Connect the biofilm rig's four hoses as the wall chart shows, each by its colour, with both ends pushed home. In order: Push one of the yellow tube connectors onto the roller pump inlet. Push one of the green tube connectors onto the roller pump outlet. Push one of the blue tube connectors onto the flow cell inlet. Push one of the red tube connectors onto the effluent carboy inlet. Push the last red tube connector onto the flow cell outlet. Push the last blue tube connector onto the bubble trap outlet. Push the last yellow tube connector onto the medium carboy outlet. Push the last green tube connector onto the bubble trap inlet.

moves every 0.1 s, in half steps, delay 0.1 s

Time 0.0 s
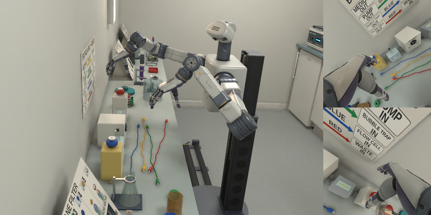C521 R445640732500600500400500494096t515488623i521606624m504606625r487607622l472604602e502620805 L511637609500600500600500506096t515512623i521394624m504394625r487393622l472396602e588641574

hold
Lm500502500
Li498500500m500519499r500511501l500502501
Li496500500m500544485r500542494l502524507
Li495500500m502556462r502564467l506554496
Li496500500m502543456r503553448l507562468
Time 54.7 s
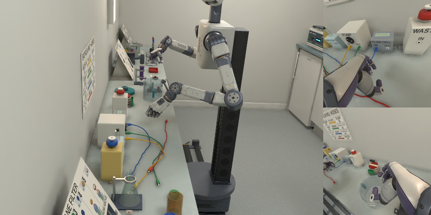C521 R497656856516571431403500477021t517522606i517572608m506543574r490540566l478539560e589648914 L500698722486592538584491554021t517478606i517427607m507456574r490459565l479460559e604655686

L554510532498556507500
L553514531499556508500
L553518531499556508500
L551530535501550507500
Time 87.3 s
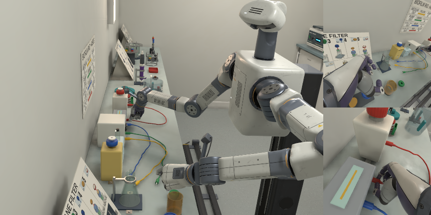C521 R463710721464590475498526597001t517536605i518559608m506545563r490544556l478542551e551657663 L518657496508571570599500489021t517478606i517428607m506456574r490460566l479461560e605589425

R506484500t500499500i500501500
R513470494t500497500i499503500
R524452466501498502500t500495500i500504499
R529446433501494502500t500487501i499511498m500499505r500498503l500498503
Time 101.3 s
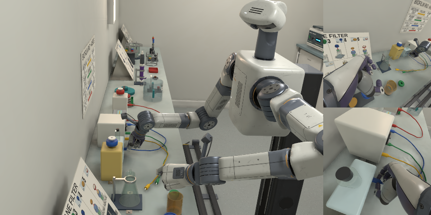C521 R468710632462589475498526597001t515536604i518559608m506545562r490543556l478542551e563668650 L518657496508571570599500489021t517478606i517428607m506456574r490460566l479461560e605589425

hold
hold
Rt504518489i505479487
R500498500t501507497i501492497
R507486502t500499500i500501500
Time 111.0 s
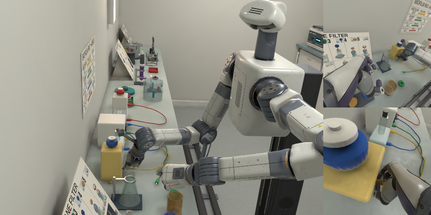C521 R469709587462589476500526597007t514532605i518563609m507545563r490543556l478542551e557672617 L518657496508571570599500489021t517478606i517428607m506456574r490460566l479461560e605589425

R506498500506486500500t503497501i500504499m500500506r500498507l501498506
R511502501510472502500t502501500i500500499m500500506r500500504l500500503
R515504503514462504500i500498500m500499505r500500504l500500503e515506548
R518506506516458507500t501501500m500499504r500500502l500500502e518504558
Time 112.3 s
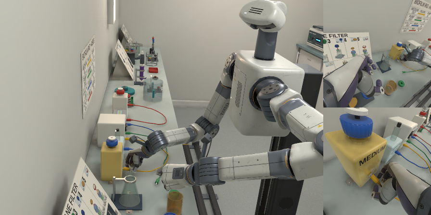C521 R474711587467591476458509590012t517528607i517566608m507543574r490540566l478539559e562673632 L518657496508571570599500489021t517478606i517428607m506456574r490460566l479461560e605589425

Ri501495500
R501500502i500495500
Ri500495500
Rt500501500i500501500
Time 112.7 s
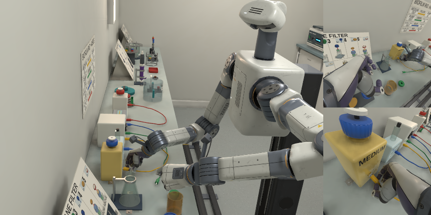C521 R474711588467591476458509590004t517533607i518560608m507543574r490540566l478539560e562673632 L518657496508571570599500489021t517478606i517428607m506456574r490460566l479461560e605589425

R499500498t501502498i501496498
R495498497t501511493i502488492m500500497r500500498l501501498
R488496495t502519488i504480487r500500497
R482492492t503523485i505477483m500500497l501501497
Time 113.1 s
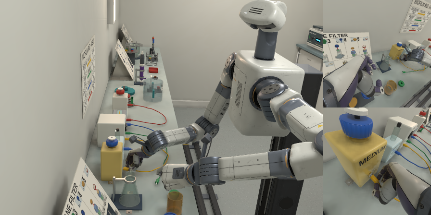C521 R474711587467591476458509590002t518534605i518559607m507543573r490540565l479539559e562673632 L518657496508571570599500489021t517478606i517428607m506456574r490460566l479461560e605589425

R474488488t504525483i506475481m500500497r500500497
R469488485t504525483m500500497r500500497l500500498
R463486482i506475481m500500497r500500497l500500498
R463486484498498504500m500500497r500500497l500500498
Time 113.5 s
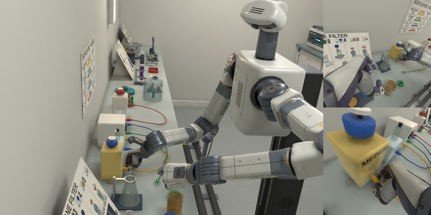C521 R473711587468592476459509591000t516536605i518559608m507543569r490540562l479540556e561672630 L519656496508571570599500489021t517478606i517428607m506456574r490460566l479461560e605589425

hold
Rt505524484i506473480m500500497r500501497l500501498
hold
R476490484t506524484m500500497r500501498l500501498
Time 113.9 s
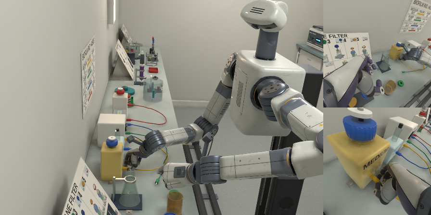C521 R472711587467591476459509591000t515537604i518559608m507543566r490540559l479541553e560672629 L519656496507571570599500489021t517478606i517428607m506456574r490460566l479461560e605589425

R491494492498498501500
R506498500500500500500m500501498r500501498l500501498
R508500501
hold
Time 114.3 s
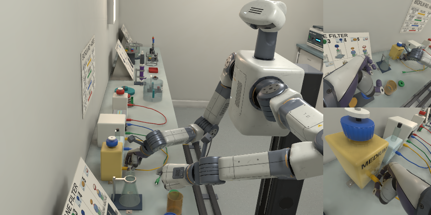C521 R472711587467591476459509591000t517537605i518559608m507544563r490541557l478542551e561673630 L518657496508571570599500489021t517478606i517428607m506456574r490460566l479461560e605589425

Rt504524482m500501499r499502499
hold
Rt503524483i506473480m500501500
R502500499t502517490i504481487m500499503r500499502l500499501e495498507
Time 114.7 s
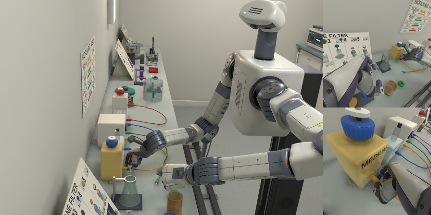C521 R472711587467591476459509591000t518537605i518559608m507545562r490543556l478542551e562673630 L518657496508571570599500489021t517478606i517428607m506456574r490460566l479461560e605589425

R500498500t500500498i500498496m500498507r500498506l501498505
R504486505t499486501i499511499m499500508r500498509l501498507
R512472508500494500500t499485502i498514499m499500509l501498506
R526456509501480502500t499485502i498515500m500500503l500499504
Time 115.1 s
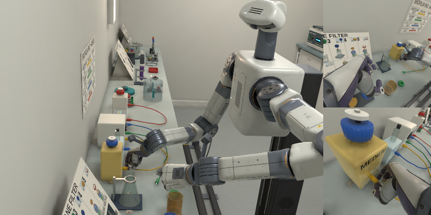C521 R473709588467591476459509591008t517531605i518564607m506544570r490541562l479540556e561672631 L518657496508571570599500489021t517478606i517428607m506456574r490460566l479461560e605589425

R543452510503464503500t499494500i499506500m500499503r500500502l500500502
R561460503503454503500i500500501
R571472497503448503500m500500502e539486585
R576486490504446505500e539480588
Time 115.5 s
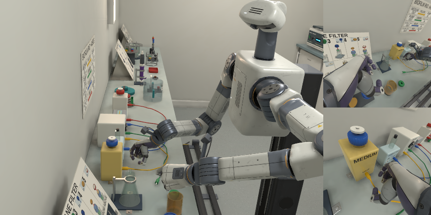C521 R483700589473591469436507577022t516521606i517573607m506543574r490541565l478539559e567672643 L518657496508571570599500489021t517478606i517428607m506456574r490460566l479461560e605589425

R577498489504446505500e540476584
R578510486501446504500e539472580
R578518486501446504500e537466577
R568532484501450504500e528468563
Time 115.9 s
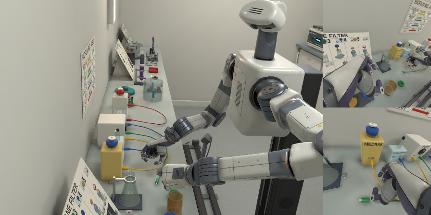C521 R500700586483591463411502546022t516521606i517572608m506544574r490541565l478539559e575667660 L518657496508571570599500489021t517478606i517428607m506456574r490460566l479461560e605589425

R554542483500458503500
R529544485498474501500
R508534488
R499520493500498500500
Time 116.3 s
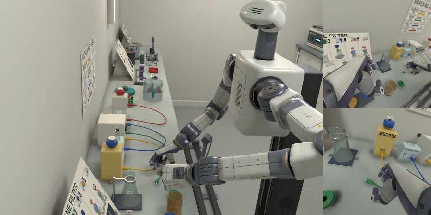C521 R509708583491591460403500523022t516521606i517572608m506544574r490541565l478539559e579662669 L518657496508571570599500489021t517478606i517428607m506456574r490460566l479461560e605589425

hold
hold
hold
R493506498t501505501i501495500
R488514495500502500500
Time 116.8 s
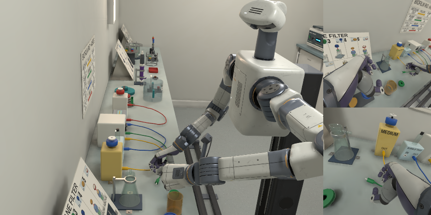C521 R509710582491591460403500522022t516521606i517572608m506544574r490541565l478539559e580663669 L518657496508571570599500489021t517478606i517428607m506456574r490460566l479461560e605589425

R485526489t501504500i501495500
R487536488t500502500i500495500
R491536489t500502500i500495500
R496528493t499497500i500495500
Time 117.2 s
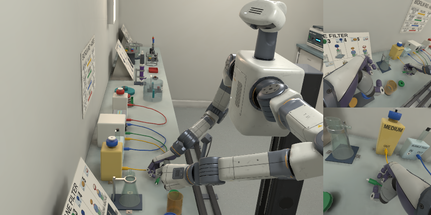C521 R507716580491591460403500523013t517526607i518565608m506544574r490541565l478539559e579665665 L518657496508571570599500489021t517478606i517428607m506456574r490460566l479461560e605589425

R499518496t500496500i501495500
R499510496i501495500
R500508497i501495500
Ri500495500e494500500
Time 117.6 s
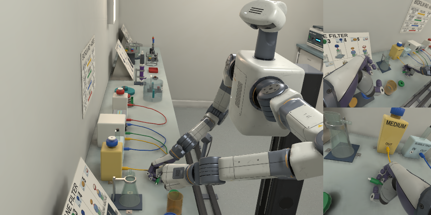C521 R506718579490591460403500523012t517524606i519559608m506544574r490541565l478539559e579666663 L519657496508571570599500489021t517478606i517428607m506456574r490460566l479461560e605589425

Ri500495500
Ri500495500
Rt500499501i501495500
Rt501510498i502491495m500500499r500500499l501500499
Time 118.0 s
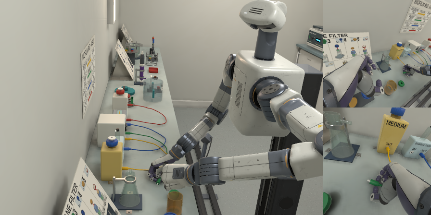C521 R506718579490591460403500523009t517524606i519554608m506543574r490541565l478539559e578666664 L518657496508571570599500489021t517478606i517428607m506456574r490460566l479461560e605589425

Rt502521492i504484487m500500497r500500497l501500497
Rt503529487i505479480
Rt502526488m500500497r500500497
Rt502525486i506475479m500500497r500500497l500500498
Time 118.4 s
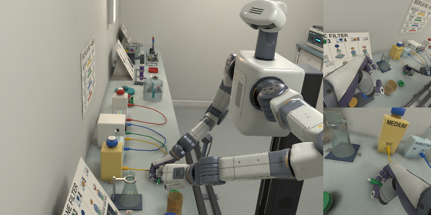C521 R506719579491591460403500523003t518531606i519553607m506544572r490541563l479539557e578666663 L519657496508571570599500489021t517478606i517428607m506456574r490460566l479461560e605589425

Rm500500497l500500498
Rm500500497r500500497l500501498
R498496504502502499500
R501480507502504499500m500500497r500501497l501501498
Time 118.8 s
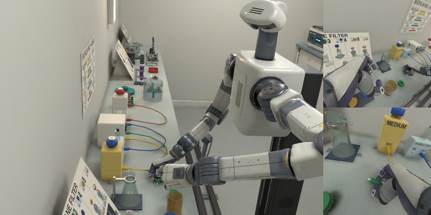C521 R506718579490591460403500523002t518533607i519555608m506544568r490541560l479540554e578666663 L519657496508571570599500489021t517478606i517428607m506456574r490460566l479461560e605589425

R496458520501518502500i507472477m500500497l500501498
R492442536503538503500t502517488i506475480m500500497r500501497
R483444551503552503500t501513491i505478484m500500497l500501498e521512479
R478460564503560503500t501510492i505480486m500500497r500501498e516514473
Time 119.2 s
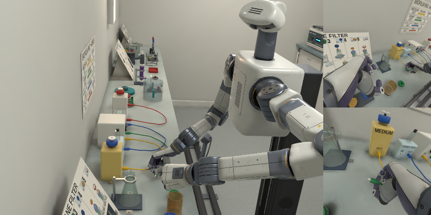C521 R505711583485592463407499536001t518533607i519556609m507544565r490541557l478541552e581667663 L518657496508571570599500489021t517478606i517428607m506456574r490460566l479461560e605589425

R469476571504562502500t501513491i506477483m500501498
R469486574504562502500t501516488i506475479r500502499
R467492576506562500500t501519487i507473477m500501500
R469498574506564500500t502522484i508472474e489518454
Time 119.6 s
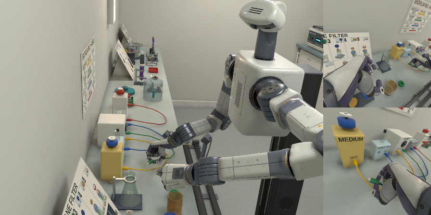C521 R498704600468592477435496575002t518533607i518555609m507545562r490543555l478542551e584670657 L518657496508571570599500489021t517478606i517428607m506456574r490460566l479461560e605589425

R465504573506564500500e478516453
R461510571506562500500i508471474e471514451
R451518563506558500500i507472475e459512446
R442524552506554500500e445508442
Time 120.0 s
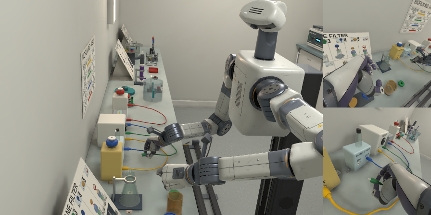C521 R490706616462592496474493596002t518534607i518556609m507545562r490543555l478542551e580673647 L518657496508571570599500489021t517478606i517428607m506456574r490460566l479461560e605589425

R443524535504538499500
R456518517502516499500
R473510505
R489504502t501518487i507472477
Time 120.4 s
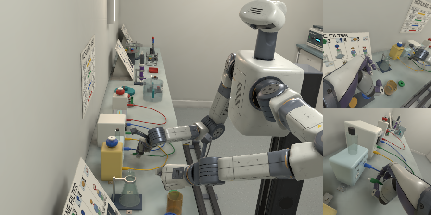C521 R480710622462592506496491600002t518534607i519556609m507545562r490543555l478542551e570674638 L518657496508571570599500489021t517478606i517428607m506456574r490460566l479461560e605589425

Rt500514490i505475481m500501499r499501499l500501499
Rt500510493i505478485m500501498r499501498
Rt499506495i504481488r499500499
Ri504481487m500499500
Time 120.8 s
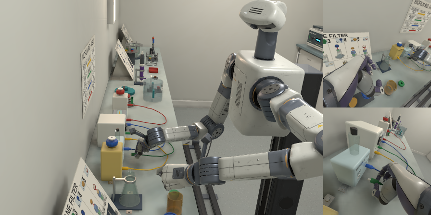C521 R479710622462592506495491600003t518533607i519556610m506546561r490544554l478543550e569674637 L518657496508571570599500489021t517478606i517428607m506456574r490460566l479461560e605589425

R497500500m500500501r500500501l500499501
R488498495500502503500
R477496491500504503500
R469496492500504503500
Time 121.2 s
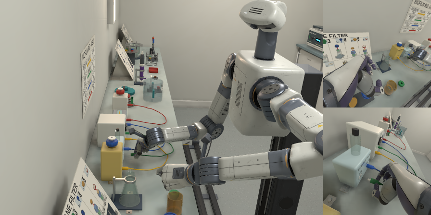C521 R478710622461592507496491600003t517533607i518555609m506546562r490544555l477542551e568674637 L518657496508571570599500489021t517478606i517428607m506456574r490460566l479461560e605589425

R472498495
hold
R497500500
hold
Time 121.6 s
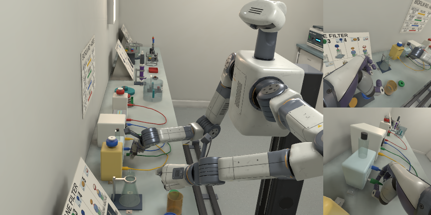C521 R473710621461592507498491600003t517532607i518555609m506546562r490544555l477542551e564673634 L518657496508571570599500489021t517478606i517428607m506456574r490460566l479461560e605589425

R500500500
hold
R497500500
R496498501
R494498502
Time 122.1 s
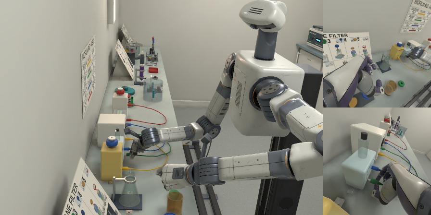C521 R473710621461592507498491600003t517532607i518555609m506546562r490544555l477542551e564673634 L518657496508571570599500489021t517478606i517428607m506456574r490460566l479461560e605589425

R493500501
R492500499
R490500498
Rm500499501l501500500
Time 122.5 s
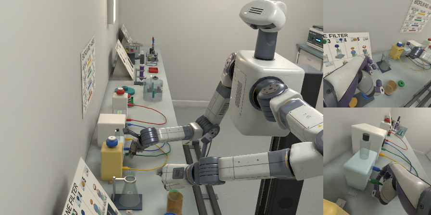C521 R472710621461592507498491600003t517533607i518555609m506546562r490544555l477542551e563673633 L518657496508571570599500489021t517478606i517428607m506456574r490460566l479461560e605589425

Rt500511492i505479484r500499500
Rt501514491i506476482
Rt501516489i506475479
R494500500t502520486i507472475
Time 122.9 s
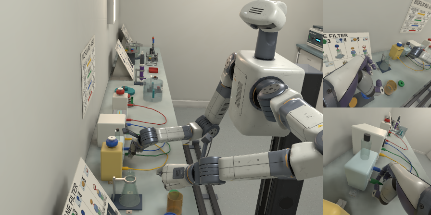C521 R471710621461592507498491600002t516533607i518555609m507545563r490543556l478542551e563673633 L518657496508571570599500489021t517478606i517428607m506456574r490460566l479461560e605589425

R489498496t503522484i508471473
R482498494t503522485i507471474
R477498491t504521485i507471475
R472498489
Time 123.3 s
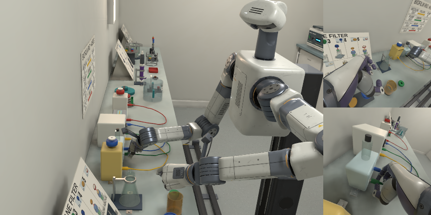C521 R470710621461592507498491600002t515534606i518556609m507545563r490543556l478542551e562672633 L519657496508571570599500489021t517478606i517428607m506456574r490460566l479461560e605589425

R468496488
R470498489t506521484i507471476
R472496489500498503500e479492497
hold
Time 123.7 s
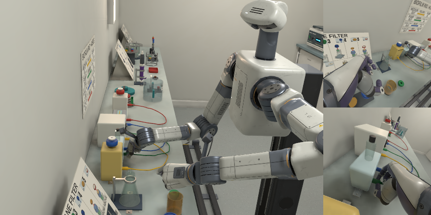C521 R468710620461592508499491600001t513536605i518558609m507545563r490543556l478542551e560672631 L519656496508571570599500489021t517478606i517428607m506456574r490460566l479461560e605589425

hold
R490498498500498500500
R503500500500500500500
R503500500
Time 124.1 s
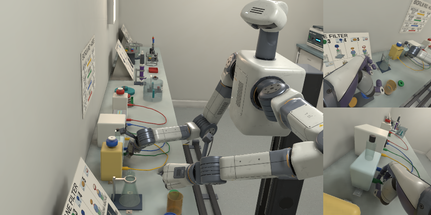C521 R469710620460591508499491600000t514536605i518558609m507545563r490543556l478542551e560672632 L519656496507571570599500489021t517478606i517428607m506456574r490460566l479461560e605589425

hold
R500498500
hold
Rt504518487i507471479
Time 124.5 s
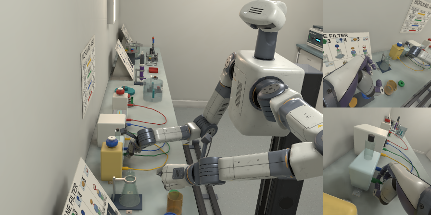C521 R469710620460592508499491600001t516536605i518558609m507545563r490543556l478542551e560672632 L518657496508571570599500489021t517478606i517428607m506456574r490460566l479461560e605589425

Rt503515492i504477486
R500500500t501505497i501491496
R500500500t500499500i500501500
R506490498t501497500i500503499
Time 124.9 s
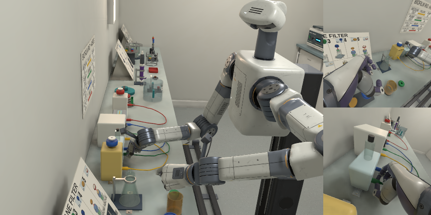C521 R469710620461592508499491600001t515535606i518558610m507545563r490543556l478542551e560672632 L518657496508571570599500489021t517478606i517428607m506456574r490460566l479461560e605589425

R514476498t501495501i500505499
R534452500498496501500t500488499i499514498m500499505r500498504l500498504
R552434503498488501500t500489500i498513499m500498507r500499503l500499503
R571424505494476500500i499508499m500498508r500498507l501498506e553504562
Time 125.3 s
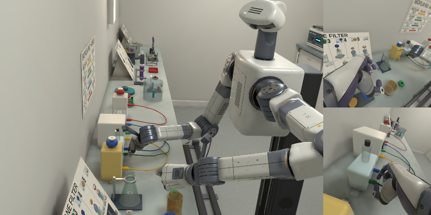C521 R472705620460591507498492600011t516529607i518564609m507544564r490542556l478541551e563673634 L518657496508571570599500489021t517478606i517428607m506456574r490460566l479461560e605589425

R579426509492468499500t501498500m500500506r500499504e562498578
R580432510492464499500m500501505l500500503e566492580
R574440510492466499500r500500502l500500502e561486571
R556458507494476500500r500500502
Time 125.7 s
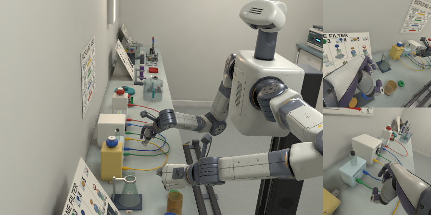C521 R488689621460591494478496597021t517522606i517573608m507543572r490540562l478540557e575672648 L518657496508571570599500489021t517478606i517428607m506456574r490460566l479461560e605589425

R538474504496484498500r500500502l501499502
R515488503r500500502l501500501
Rr500500502l501500501
R500500500500500500500
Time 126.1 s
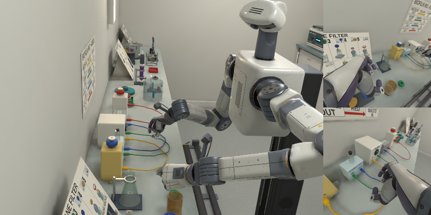C521 R497683622462591486465500594021t517522606i517572608m507544574r490540564l479539559e582670655 L518657496508571570599500489021t517478606i517428607m506456574r490460566l479461560e605589425

hold
hold
hold
hold
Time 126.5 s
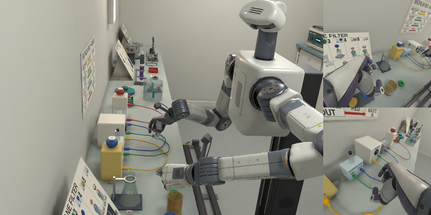C521 R497683622462591486465500594021t517522606i517572608m507544574r490540566l479539559e582670656 L518657496508571570599500489021t517478606i517428607m506456574r490460566l479461560e605589425

hold
hold
hold
hold
